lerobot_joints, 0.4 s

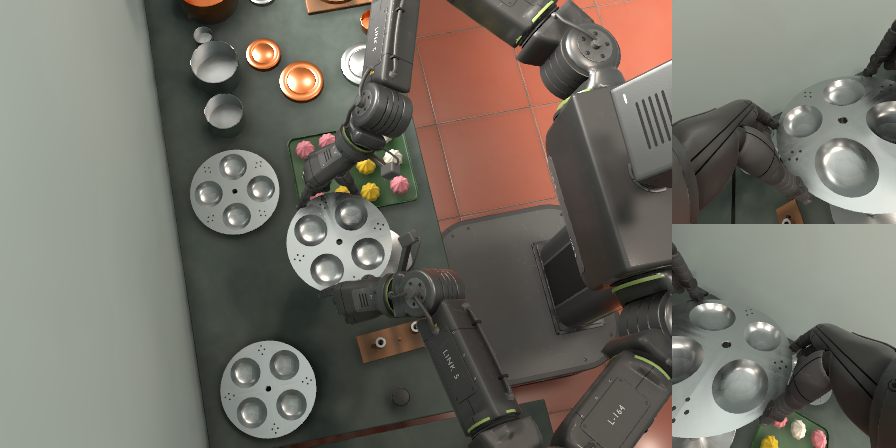R joints 100 54 -94 126 64 -64 84, 491 -108 203, 0 31 -95, 100 3 1, 55, tips 7 -6 104, 10 87 104, 5 36 58, -8 34 51, -18 33 46. L joints 114 38 -109 124 63 -61 105, 486 39 203, 2 -31 -95, -100 -4 -1, 56, tips 9 9 103, 10 -84 105, 5 -36 58, -8 -34 51, -18 -34 46. Torso joints 672. Base. Camera 553 270 1402, -5 -27 -96, -98 20 0
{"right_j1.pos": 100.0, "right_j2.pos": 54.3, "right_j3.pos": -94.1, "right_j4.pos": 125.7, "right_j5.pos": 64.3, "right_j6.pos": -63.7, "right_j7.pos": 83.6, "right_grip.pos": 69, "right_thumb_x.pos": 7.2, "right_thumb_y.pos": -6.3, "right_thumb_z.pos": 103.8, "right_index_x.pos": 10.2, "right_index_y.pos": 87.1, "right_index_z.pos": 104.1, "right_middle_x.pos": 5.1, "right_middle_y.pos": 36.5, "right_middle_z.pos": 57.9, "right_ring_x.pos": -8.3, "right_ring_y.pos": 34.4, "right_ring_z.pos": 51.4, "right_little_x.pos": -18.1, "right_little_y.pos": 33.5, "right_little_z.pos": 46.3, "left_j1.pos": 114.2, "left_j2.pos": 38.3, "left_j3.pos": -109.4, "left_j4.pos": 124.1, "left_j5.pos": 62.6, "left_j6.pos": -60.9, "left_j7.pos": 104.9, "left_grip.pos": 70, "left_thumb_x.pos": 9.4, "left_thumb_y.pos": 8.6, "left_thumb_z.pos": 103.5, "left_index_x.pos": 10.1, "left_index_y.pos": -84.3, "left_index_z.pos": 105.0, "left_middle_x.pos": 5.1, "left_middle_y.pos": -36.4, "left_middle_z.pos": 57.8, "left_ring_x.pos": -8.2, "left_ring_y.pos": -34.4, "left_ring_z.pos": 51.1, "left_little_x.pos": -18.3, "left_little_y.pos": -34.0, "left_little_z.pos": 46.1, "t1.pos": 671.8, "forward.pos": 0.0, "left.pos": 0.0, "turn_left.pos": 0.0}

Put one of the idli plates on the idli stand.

{"right_j1.pos": 100.6, "right_j2.pos": 58.6, "right_j3.pos": -94.2, "right_j4.pos": 141.2, "right_j5.pos": 60.2, "right_j6.pos": -70.1, "right_j7.pos": 95.8, "right_grip.pos": 50, "right_thumb_x.pos": 12.4, "right_thumb_y.pos": 0.6, "right_thumb_z.pos": 105.8, "right_index_x.pos": 12.2, "right_index_y.pos": 84.1, "right_index_z.pos": 105.8, "right_middle_x.pos": 5.0, "right_middle_y.pos": 36.5, "right_middle_z.pos": 57.8, "right_ring_x.pos": -8.4, "right_ring_y.pos": 33.7, "right_ring_z.pos": 52.1, "right_little_x.pos": -17.7, "right_little_y.pos": 33.4, "right_little_z.pos": 46.8, "left_j1.pos": 115.1, "left_j2.pos": 40.3, "left_j3.pos": -108.9, "left_j4.pos": 136.7, "left_j5.pos": 59.8, "left_j6.pos": -65.2, "left_j7.pos": 112.6, "left_grip.pos": 52, "left_thumb_x.pos": 12.2, "left_thumb_y.pos": 4.7, "left_thumb_z.pos": 105.1, "left_index_x.pos": 12.5, "left_index_y.pos": -81.0, "left_index_z.pos": 106.7, "left_middle_x.pos": 5.1, "left_middle_y.pos": -36.5, "left_middle_z.pos": 57.7, "left_ring_x.pos": -8.2, "left_ring_y.pos": -34.5, "left_ring_z.pos": 51.0, "left_little_x.pos": -18.2, "left_little_y.pos": -34.0, "left_little_z.pos": 46.1, "t1.pos": 671.0, "forward.pos": 0.0, "left.pos": -0.1, "turn_left.pos": 0.0}
